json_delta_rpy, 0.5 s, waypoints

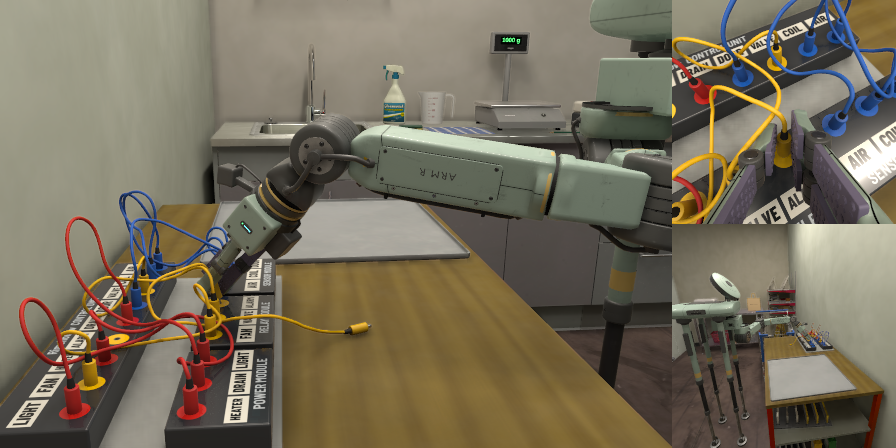R 859 146 80, 58 -34 -74, -50 -87 0, 13. Base. Camera 768 894 357, -9 -96 -27, -100 9 0

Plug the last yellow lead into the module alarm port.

{"arm": {"position": {"x": -7.2, "y": 4.6, "z": 0.6}, "rotation": {"roll": 0.2, "pitch": 0.3, "yaw": 0.0}, "grip": 0.09}, "base": {"forward": -0.1, "left": -0.2, "turn_left": 0.0}}
